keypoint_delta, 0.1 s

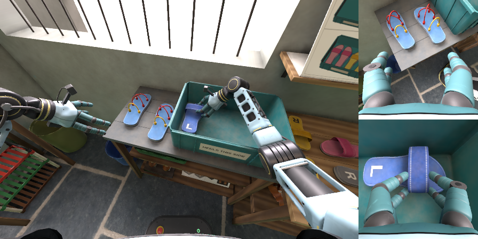R 118 519 499, -56 81 18, 30 -1 96, 35, tips 18 -25 130, 19 26 130, -19 26 130, -19 -26 130. L -311 383 326, 39 78 48, 73 4 -68, 112, tips 19 66 131, 19 -66 131, -19 -66 131, -19 66 131. Base. Head 0 50. Camera 596, 0 77 64, 100 0 0

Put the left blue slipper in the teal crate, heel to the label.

R493521507506501506494502478t500508498i500489497m500488497r500511497 L500500500500500499500500500t500500500r500500500 B500500500 E500500
